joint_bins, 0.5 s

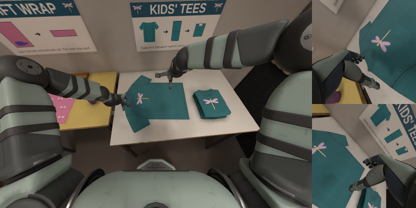R joints 144 4 34 103 33 -6 4, 553 -76 266, 0 1 -100, 100 0 0, 76, tips 13 -4 105, 18 84 106, 3 86 105, -10 85 102. L joints 121 24 19 109 18 23 -19, 530 218 77, -1 0 -100, -100 1 1, 81, tips 13 7 104, 18 -85 105, 3 -87 105, -10 -87 102. Torso joints 757. Base. Head 0 56. Camera 126 1 678, 56 0 -83, 0 -100 0

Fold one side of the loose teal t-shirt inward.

103 152 99 153 106 180 109 229 128 124 127 128 131 127 128 126 128 128 126 128 117 126 127 123 123 133 126 195 128 120 129 128 130 128 128 132 128 128 131 128 128 128 128 128 128 128
